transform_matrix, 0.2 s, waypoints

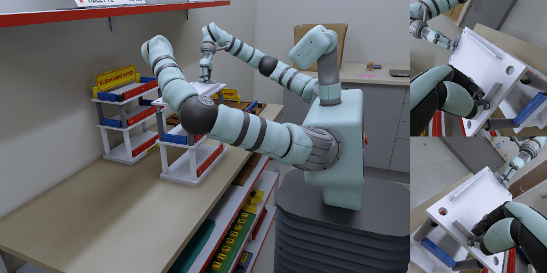R 546 -144 1203, -2 0 -100, 0 100 0, 0, tips 12 35 104, 17 44 104, 4 44 105. L 545 135 1204, 23 0 -97, 1 100 1, 0, tips 13 -34 104, 17 -44 103, 3 -44 105. Base. Camera -2 988 1507, 41 -82 -40, -90 -43 -5
right matrix: -1.000 0.005 -0.019 0.546 0.005 1.000 0.004 -0.144 0.019 0.004 -1.000 1.203; gripper: 0.000; thumb: 0.012 0.035 0.104; index: 0.017 0.044 0.104; middle: 0.004 0.044 0.105
left matrix: -0.974 0.007 0.226 0.545 0.008 1.000 0.004 0.135 -0.226 0.005 -0.974 1.204; gripper: 0.000; thumb: 0.013 -0.034 0.104; index: 0.017 -0.044 0.103; middle: 0.003 -0.044 0.105
base: 0.000 0.000 0.000

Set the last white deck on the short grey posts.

right matrix: -1.000 0.004 -0.019 0.546 0.004 1.000 0.003 -0.142 0.019 0.003 -1.000 1.200; thumb: 0.016 0.065 0.085; index: 0.016 0.022 0.092; middle: 0.004 0.034 0.098
left matrix: -0.974 0.005 0.226 0.545 0.006 1.000 0.004 0.137 -0.226 0.006 -0.974 1.200; thumb: 0.017 -0.065 0.085; index: 0.017 -0.028 0.094; middle: 0.005 -0.029 0.096
